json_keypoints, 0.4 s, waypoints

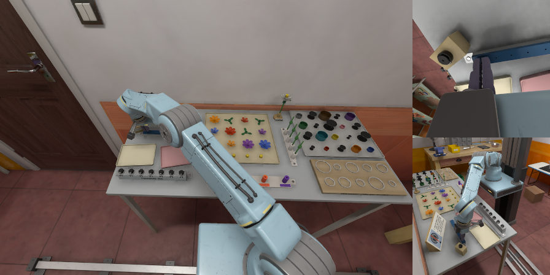R 599 489 41, 17 0 -98, -1 -100 0, 2. Base. Camera 16 187 697, 63 1 -77, 2 -100 0
{"arm": {"points": [578.4, 488.6, 159.5, 599.5, 499.8, 41.4, 599.2, 477.7, 41.3]}, "base": [0.0, 0.0, 0.000]}

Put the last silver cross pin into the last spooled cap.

{"arm": {"points": [578.3, 488.7, 165.6, 599.6, 498.6, 47.4, 599.3, 478.6, 47.4]}, "base": [0.0, 0.1, 0.000]}
